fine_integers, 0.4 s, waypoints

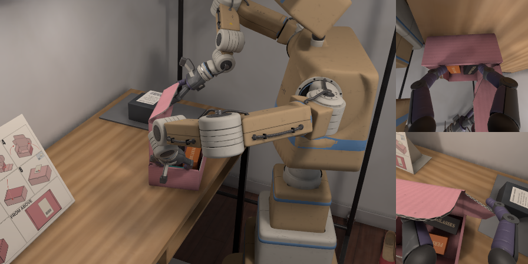R 479 -105 199, 79 13 -60, 14 -99 -4, 97, tips 0 -57 146, 0 57 147. L 417 128 88, -2 -67 -74, 100 -4 1, 62, tips 0 41 146, 0 -38 146. Base. Camera 237 1336 897, 8 -87 -49, -99 -11 3
47865,-10521,19883,-27273,-1647,-13521,9730,0,-5739,14626,0,5651,14650,41666,12846,8772,18295,17544,-7040,6193,0,4063,14621,0,-3790,14640,0,0,0

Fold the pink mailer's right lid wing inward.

46187,-8349,20180,-27928,3002,-13537,9730,0,-5747,14625,0,5677,14648,41621,13145,8262,18318,17643,-6990,5976,0,3962,14621,0,-3623,14654,-1,-2,0
